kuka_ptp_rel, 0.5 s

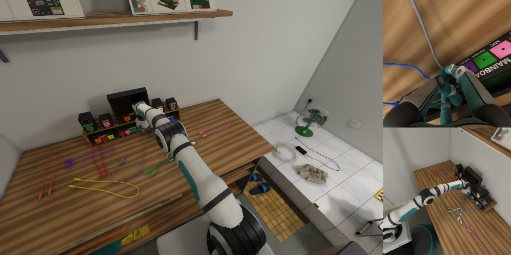R joints -11 70 41 -4 51 12, 867 140 44, 33 1 -94, 94 1 33, 25, tips 0 28 100, 8 -4 148, 14 9 151, -14 10 150, -9 -4 148. Torso joints 631. Base. Camera 16 154 783, 67 -30 -68, -41 -91 0

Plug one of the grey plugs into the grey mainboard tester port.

PTP_REL {A1 0.04, A2 -0.82, A3 1.55, A4 -0.02, A5 -0.73, A6 0.02}
GRIP(9.3)
SET_index({index_x -1.8, index_y 9.9, index_z -3.3})
SET_middle({middle_x 0.6, middle_y 1.1, middle_z 1.1})
SET_ring({ring_x -0.3, ring_y 1.4, ring_z 0.4})
SET_little({little_x 5.1, little_y 8.9, little_z -4.4})
